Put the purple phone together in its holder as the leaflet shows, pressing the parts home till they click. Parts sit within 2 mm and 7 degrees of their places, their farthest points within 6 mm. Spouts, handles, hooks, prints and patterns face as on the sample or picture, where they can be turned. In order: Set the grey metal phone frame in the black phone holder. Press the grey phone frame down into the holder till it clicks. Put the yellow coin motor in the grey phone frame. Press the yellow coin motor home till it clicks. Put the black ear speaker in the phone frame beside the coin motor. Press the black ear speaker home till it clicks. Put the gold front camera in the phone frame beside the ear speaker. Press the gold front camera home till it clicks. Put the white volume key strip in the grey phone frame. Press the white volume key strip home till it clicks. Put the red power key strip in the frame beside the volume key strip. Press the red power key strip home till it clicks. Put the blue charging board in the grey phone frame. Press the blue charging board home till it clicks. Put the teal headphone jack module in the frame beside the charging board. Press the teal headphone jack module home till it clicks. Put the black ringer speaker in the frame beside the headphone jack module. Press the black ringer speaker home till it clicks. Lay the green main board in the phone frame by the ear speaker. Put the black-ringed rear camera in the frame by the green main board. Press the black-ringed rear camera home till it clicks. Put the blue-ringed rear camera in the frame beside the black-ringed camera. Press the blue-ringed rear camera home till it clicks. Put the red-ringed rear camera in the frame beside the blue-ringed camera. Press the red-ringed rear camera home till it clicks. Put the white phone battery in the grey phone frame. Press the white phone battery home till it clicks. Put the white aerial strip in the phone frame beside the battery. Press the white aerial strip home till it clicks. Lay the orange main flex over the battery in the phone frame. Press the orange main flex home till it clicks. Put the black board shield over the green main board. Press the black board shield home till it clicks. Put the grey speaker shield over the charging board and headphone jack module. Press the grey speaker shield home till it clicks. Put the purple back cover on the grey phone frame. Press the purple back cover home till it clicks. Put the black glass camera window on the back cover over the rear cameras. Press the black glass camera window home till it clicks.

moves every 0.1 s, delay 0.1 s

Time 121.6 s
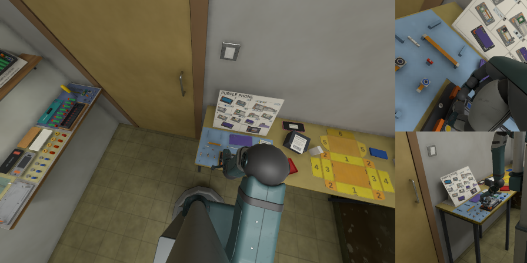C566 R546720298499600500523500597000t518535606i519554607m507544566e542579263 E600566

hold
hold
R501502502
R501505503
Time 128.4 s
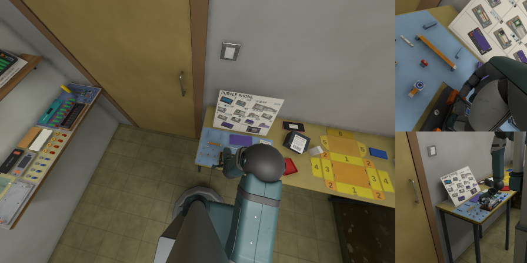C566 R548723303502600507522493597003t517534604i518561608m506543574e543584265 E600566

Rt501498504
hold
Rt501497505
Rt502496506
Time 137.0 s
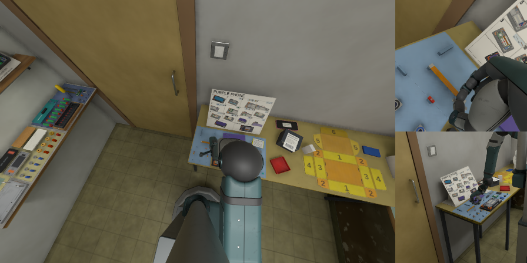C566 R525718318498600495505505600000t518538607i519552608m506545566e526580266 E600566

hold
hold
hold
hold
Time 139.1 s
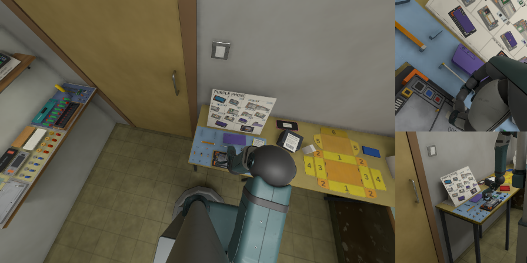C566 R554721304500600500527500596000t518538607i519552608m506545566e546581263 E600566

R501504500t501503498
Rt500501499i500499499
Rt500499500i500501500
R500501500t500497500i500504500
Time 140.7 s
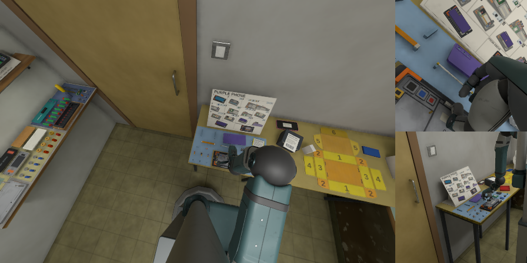C566 R556721306502600504527496596005t518532607i518561608m506544574e548582263 E600566

R502500501501500499500
hold
hold
R495502500500500501500
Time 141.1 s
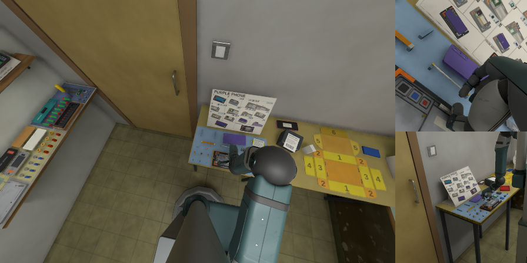C566 R558721307504600506527493596005t518532607i518561608m506544574e548583263 E600566

R491503501500500502500
R493505501
R497506500
R499507499
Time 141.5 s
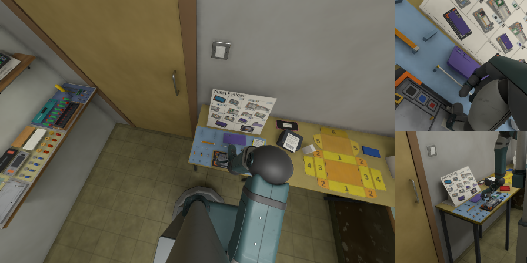C566 R555722307502600506527494596005t518533606i518561608m506544574e547584264 E600566

R499508500
hold
R500507501t501498503
Rt501497504
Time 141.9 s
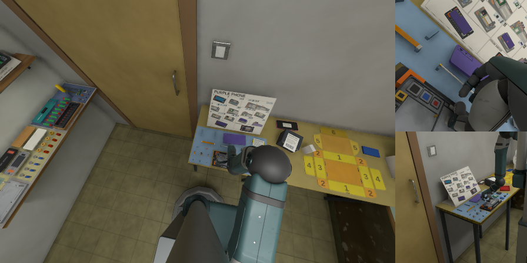C566 R555723307502600506527494596003t517534604i518561608m506544574e547585265 E600566

hold
R500505501t502496505
R501499501499500500500t502496506
R501492502496500501500
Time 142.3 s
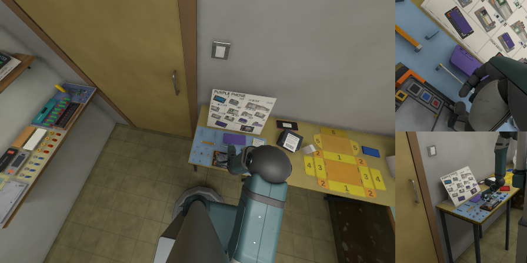C566 R555723307502600506527494596003t517534604i518561608m506544574e547585265 E600566

R500487502496500501500t502496504
R500485502497500501500t500499500
R500490501t499501498
R500497501499500500500t499502497
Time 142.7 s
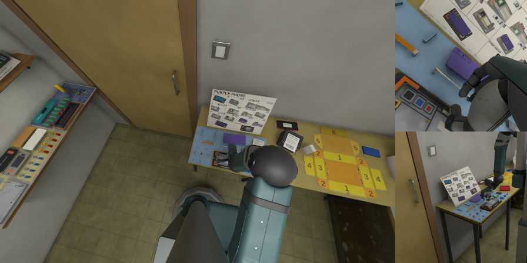C566 R555718308500600501527499596007t519530609i518561608m506544574e546579262 E600566

hold
hold
B499500500
B491500500
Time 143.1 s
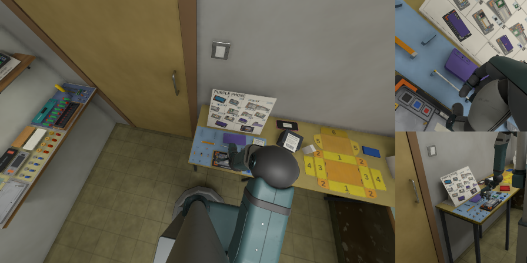C566 R555718308500600500527500596005t518532606i518561608m506544574e546579262 E600566

B476500500
B461500500
R497499500 B451500500
B449500500
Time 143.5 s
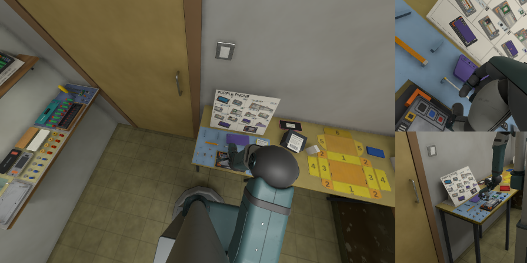C566 R555718308500600500527500596005t518532606i518561608m506544574e545579262 E600566

B455500500
B468500500
B484500500
hold
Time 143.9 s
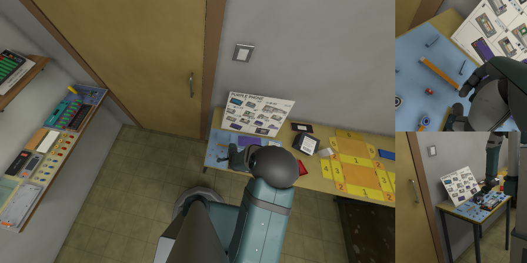C566 R556717307501600500527500596005t518532606i518561608m506544574e547579262 E600566

hold
hold
hold
hold
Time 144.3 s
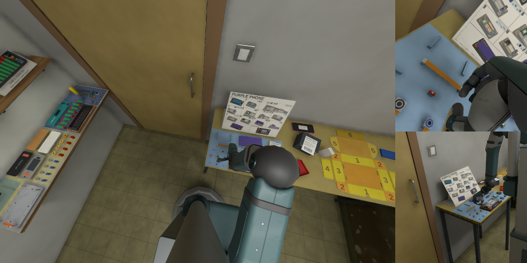C566 R555718308500600500527500596005t518532606i518561608m506544574e546579262 E600566

hold
R493502505498497500500
R485504511497495500500
R484507511496495500500
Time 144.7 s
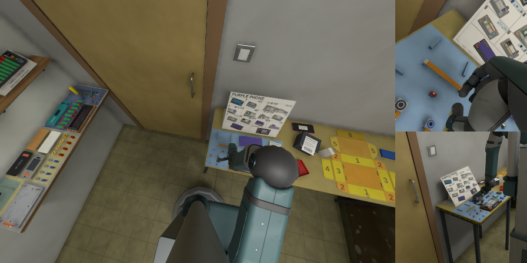C566 R554718308500600499526501597005t518532606i518561608m506544574e545579262 E600566

R488509508497496500500
R494506504498498500500
hold
hold
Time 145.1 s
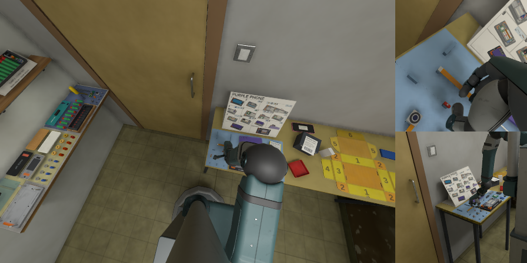C566 R549721312500600495520505598005t518532606i518561608m506544574e542582264 E600566

R497503500
R495507500
R494510499500500500500
R495512499500500501500
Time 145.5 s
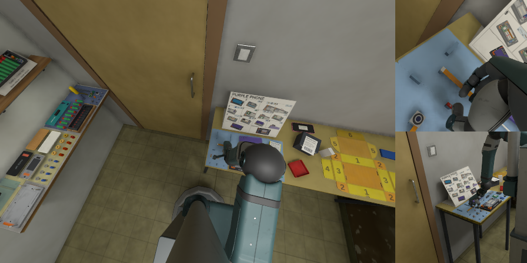C566 R548722312500600495520505598005t518532606i518561608m506544574e542583265 E600566

R498510500
R499506500
hold
R500500500
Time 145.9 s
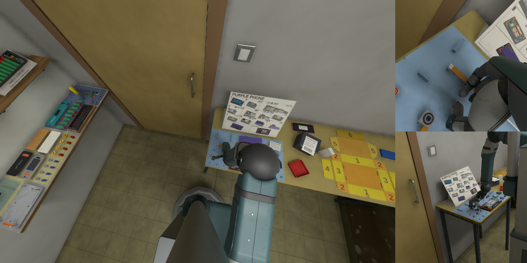C566 R547726312499600494520506598005t518532606i518561608m506544574e541586266 E600566

Rt500504500i500495500
hold
Rt500504500i501495500
Ri501494500
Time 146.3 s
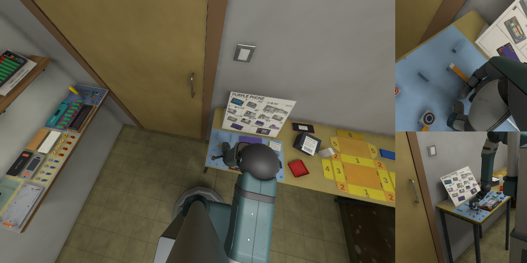C566 R547727312499600494520506598000t518535606i518557608m506544574e541587266 E600566

Rt500502500
Ri500496499
Rt500503500i500499499
R500498500t500500499i500498499
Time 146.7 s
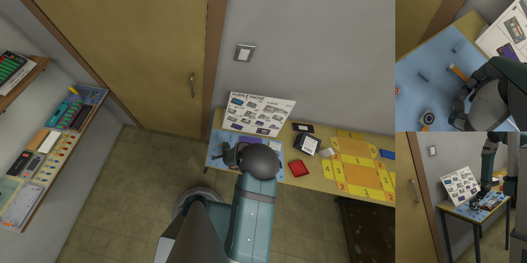C566 R547726312499600495520506598000t518537607i519553608m506544574e541586266 E600566

R500494499t500501498i501497498m500500497
R500488498t500500498
R499484497t500502499i500496499m500500497
R499482495i500497499m500500497
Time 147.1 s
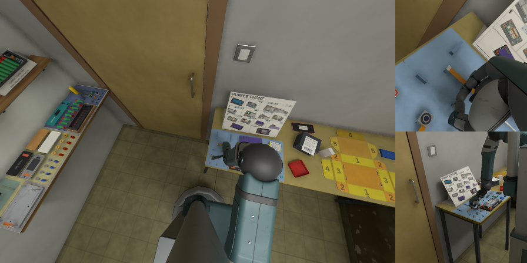C566 R547723311499600495520505598000t518536606i520552608m506544571e541584265 E600566

R498484493m500500497
R499491495t501504498m500500497
R500497498
hold
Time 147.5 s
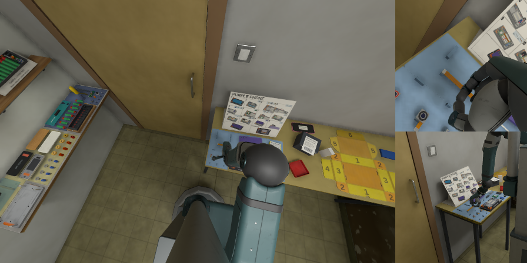C566 R546718309499600495520505598000t518536606i519551608m507544568e541578263 E600566

R500500500
B501500500
B508500500
B522500500
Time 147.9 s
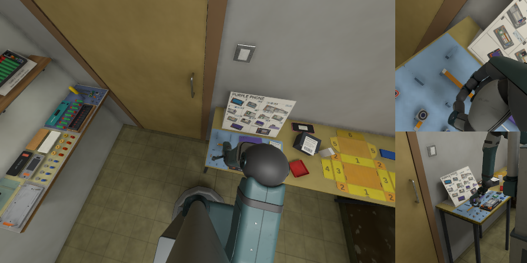C566 R547718309499600495520505598000t518536606i519551608m507544567e541578263 E600566

B538500499
B549500499
B556500499
B557500499
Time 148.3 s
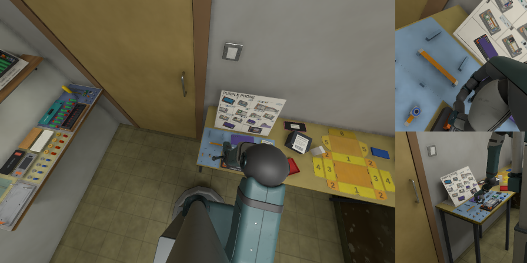C566 R546718309499600495520506598000t518536606i519551608m507544567e538578263 E600566

B553500499
B544500499
B531500499
B515500500
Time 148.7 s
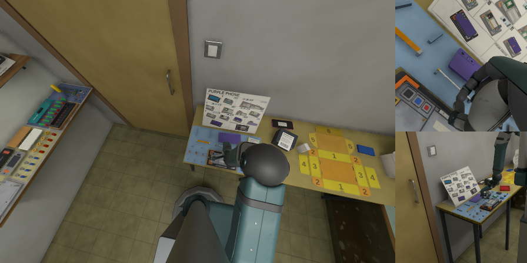C566 R546718309499600495520506598000t518536606i519551608m507544567e538578263 E600566

hold
hold
hold
hold
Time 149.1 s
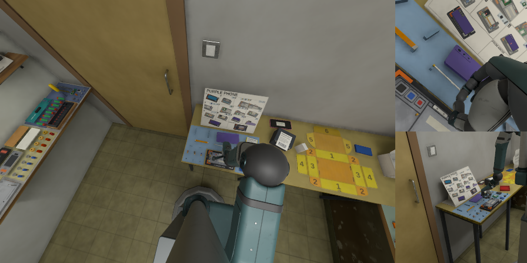C566 R547718309499600494520506598000t518536606i519551608m507544567e541578263 E600566

hold
hold
R502501493502501500500
R505503487503502500500
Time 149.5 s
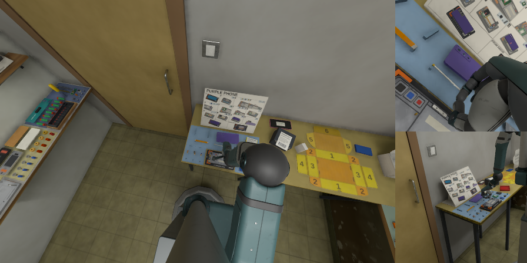C566 R547718309499600495520505598000t518536606i519551608m507544567e541578263 E600566

R505506488504502500500
R503507492503502500500
R502505496502501500500
hold
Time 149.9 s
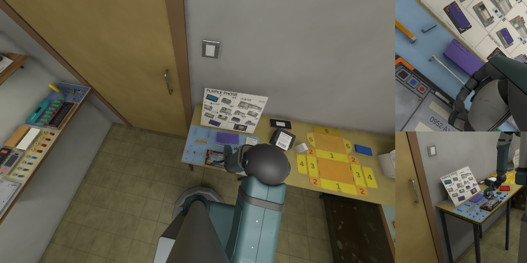C566 R548720305499600500523501597000t518536606i519551608m507544567e543580263 E600566

hold
hold
R500503499
R501506499
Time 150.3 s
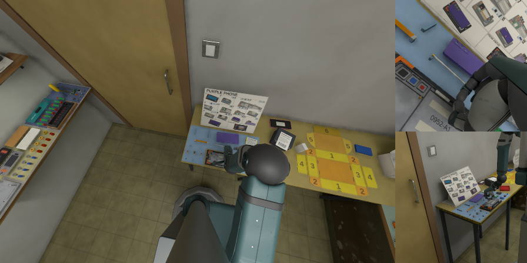C566 R548720305500600500523500597000t518536606i519551608m507544567e543580263 E600566

R501506499
R500504500t500503499m500500499
Rt500501500i500499500m500500499
Rt500499500i500501500m500500501
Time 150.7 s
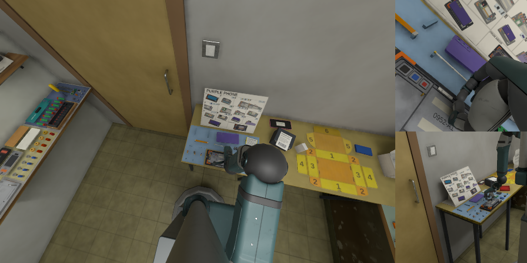C566 R548723305500600500523500597000t518536606i519551608m507544567e543582264 E600566

Rt500496500i500503500m500500501
Rt500494501i499506500
Rt500495500i498511500m500500502
Rt500499500m500501503
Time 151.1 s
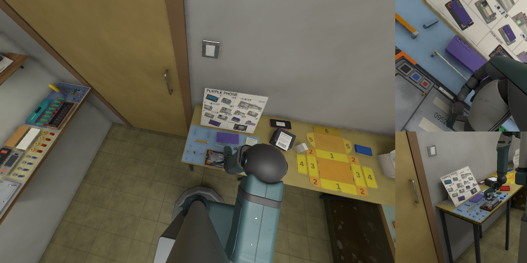C566 R548723304500600500523500597002t518532607i519556608m507544567e543583264 E600566

Ri500504500m500501504
Rm500500502
R501498500i500499500m500500502
R502496501501500499500m500499503
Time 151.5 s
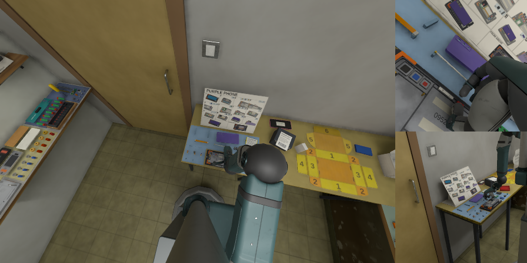C566 R548723304500600500523500597006t518532606i518562608m507544571e543583264 E600566

R507495505504500498500
R511496510506500497500
R508498508504500498500
R503499503502500499500
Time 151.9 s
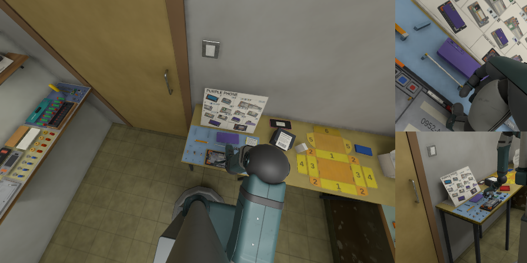C566 R552721308503600506523494597005t518532606i518562608m507543574e544583264 E600566

hold
hold
R495502500500500501500
R491504501
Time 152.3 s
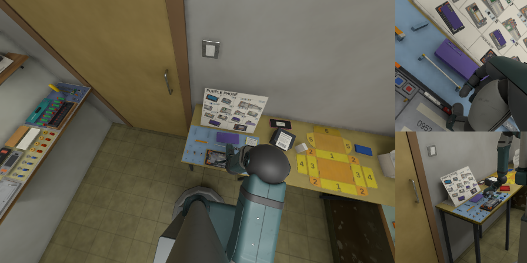C566 R552721308503600507523493597005t518532606i518562608m507543574e545583264 E600566

R492505501500500501500
R497506500
R500507499
R500508499
